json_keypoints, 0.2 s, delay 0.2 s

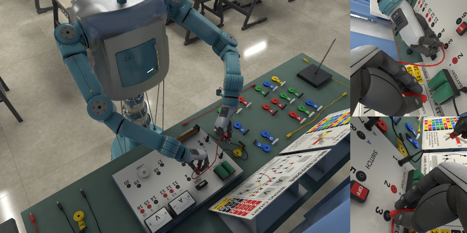R 610 -23 75, 25 1 -97, 26 96 8, 3, tips 15 35 125, 25 52 126, 6 54 125. L 612 117 189, 44 11 -89, -26 97 0, 3, tips 15 -35 124, 25 -50 125, 7 -56 125. Base. Camera 958 -411 1026, -51 38 -77, 59 81 1
{"right": {"points": [580.1, -24.5, 191.2, 606.6, -34.1, 74.0, 612.7, -11.6, 75.9], "thumb": [14.7, 34.6, 124.9], "index": [24.7, 51.9, 126.2], "middle": [5.7, 54.0, 125.2]}, "left": {"points": [558.6, 103.5, 295.8, 608.5, 128.6, 188.9, 614.6, 106.0, 189.0], "thumb": [14.6, -34.5, 124.0], "index": [24.5, -50.1, 125.2], "middle": [6.6, -55.8, 124.9]}, "base": [0.0, 0.0, 0.000]}

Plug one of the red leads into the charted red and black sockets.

{"right": {"points": [579.0, -26.2, 181.1, 605.9, -34.4, 64.0, 611.1, -15.1, 65.6], "thumb": [18.5, 59.8, 114.9], "index": [20.6, 38.8, 121.2], "middle": [4.9, 43.0, 119.2]}, "left": {"points": [558.7, 103.7, 295.7, 608.9, 127.1, 188.8, 614.1, 107.8, 188.9], "thumb": [16.0, -45.1, 120.4], "index": [22.5, -44.4, 122.9], "middle": [6.2, -51.3, 123.0]}, "base": [-0.3, -0.1, 0.000]}
